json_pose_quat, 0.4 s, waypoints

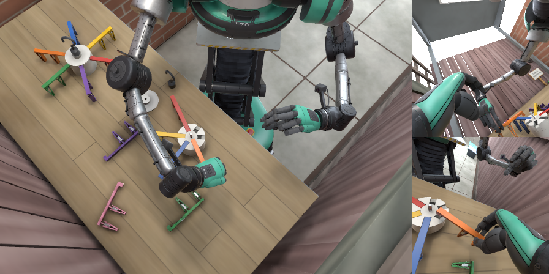R 500 -61 108, -6 -4 -100, -52 86 -1, 9, tips 15 33 124, 21 58 125, 3 57 125, -10 40 66, -21 39 60. L 380 92 234, 28 -88 -38, -9 37 -92, 28, tips 15 -25 124, 24 -68 126, 6 -68 126, -9 -40 66, -21 -39 60. Base. Camera 727 -47 1023, -35 -3 -94, -9 100 0
{"right": {"position": [0.500, -0.061, 0.108], "rotation": [0.033, 0.268, -0.963, 0.014], "gripper": 0.009, "thumb": [0.015, 0.033, 0.124], "index": [0.021, 0.058, 0.125], "middle": [0.003, 0.057, 0.125], "ring": [-0.010, 0.040, 0.066], "little": [-0.021, 0.039, 0.060]}, "left": {"position": [0.380, 0.092, 0.234], "rotation": [0.093, -0.116, 0.823, -0.549], "gripper": 0.028, "thumb": [0.015, -0.025, 0.124], "index": [0.024, -0.068, 0.126], "middle": [0.006, -0.068, 0.126], "ring": [-0.009, -0.040, 0.066], "little": [-0.021, -0.039, 0.060]}, "base": [0.000, 0.000, 0.000]}

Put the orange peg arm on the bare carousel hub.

{"right": {"position": [0.495, -0.061, 0.095], "rotation": [0.006, 0.274, -0.962, 0.005], "gripper": 0.000, "thumb": [0.015, 0.045, 0.121], "index": [0.021, 0.052, 0.124], "middle": [0.004, 0.052, 0.122]}, "left": {"position": [0.381, 0.092, 0.233], "gripper": 0.027, "ring": [-0.010, -0.040, 0.066]}, "base": [0.000, 0.000, 0.001]}
